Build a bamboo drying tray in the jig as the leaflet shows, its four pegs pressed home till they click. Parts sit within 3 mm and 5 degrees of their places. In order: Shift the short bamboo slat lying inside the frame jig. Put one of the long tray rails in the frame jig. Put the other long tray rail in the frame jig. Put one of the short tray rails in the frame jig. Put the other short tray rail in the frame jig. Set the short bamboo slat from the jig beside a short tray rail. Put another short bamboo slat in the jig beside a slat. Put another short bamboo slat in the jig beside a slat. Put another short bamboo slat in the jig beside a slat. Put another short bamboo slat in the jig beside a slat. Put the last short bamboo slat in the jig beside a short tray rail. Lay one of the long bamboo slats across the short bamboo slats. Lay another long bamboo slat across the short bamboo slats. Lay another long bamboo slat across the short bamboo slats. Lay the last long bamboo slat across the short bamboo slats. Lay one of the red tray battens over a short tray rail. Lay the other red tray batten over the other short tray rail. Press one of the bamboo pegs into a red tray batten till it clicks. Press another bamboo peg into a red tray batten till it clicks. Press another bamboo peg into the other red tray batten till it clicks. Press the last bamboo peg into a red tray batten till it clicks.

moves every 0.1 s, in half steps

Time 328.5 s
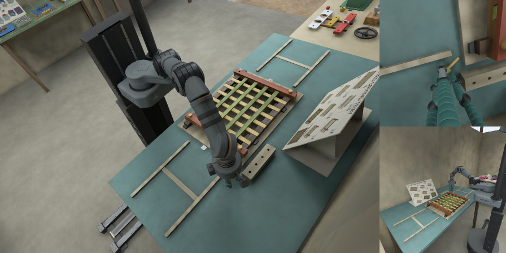C552 R503716341505600504527495596032e477615385

R500500500500498500481
hold
R500500500500500500500
hold
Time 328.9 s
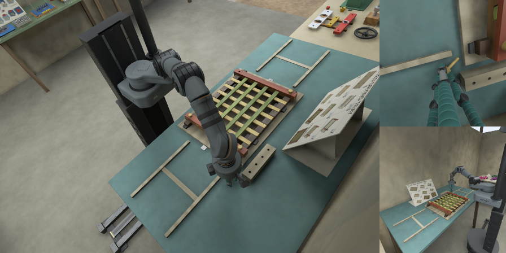C552 R503716341505600504526495596023e477615385

hold
hold
hold
hold
